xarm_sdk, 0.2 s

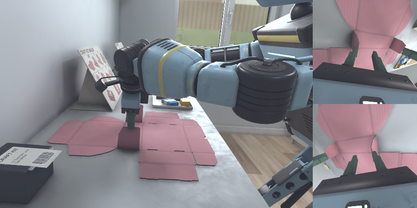R 626 -127 96, 1 42 -91, 0 -91 -42, 45. L 623 90 96, 1 -43 -90, 0 -90 43, 44. Base. Camera 573 792 343, -3 -96 -27, -100 1 6
right.set_servo_cartesian([625.7, -126.9, 96.1, -155.0, -0.6, -0.2])
right.set_gripper_position(345)
left.set_servo_cartesian([622.6, 90.2, 96.3, 154.4, -0.6, 0.3])
left.set_gripper_position(339)
base.move(0.0, 0.0, 0.0)

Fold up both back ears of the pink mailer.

right.set_servo_cartesian([626.6, -94.9, 60.9, -154.9, 0.3, 0.0])
right.set_gripper_position(337)
left.set_servo_cartesian([622.6, 59.4, 61.2, 154.9, 0.1, 0.3])
left.set_gripper_position(326)
base.move(-0.1, 0.2, 0.0)
